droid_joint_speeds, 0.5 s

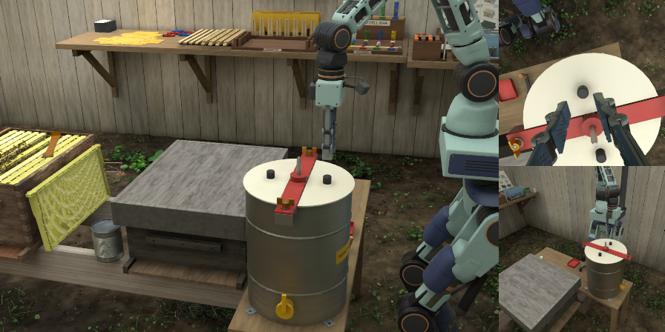R joints -8 21 33 108 -13 55 48, 389 263 461, -1 0 -100, 1 100 0, 38. Torso joints 374. Base. Camera 232 1605 1000, 24 -88 -40, -97 -25 -2

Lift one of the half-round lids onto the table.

[-0.10, 0.20, -0.10, 0.11, -0.14, -0.28, 0.12, 0.73, 0.000, 0.000, 0.000, 0.000]
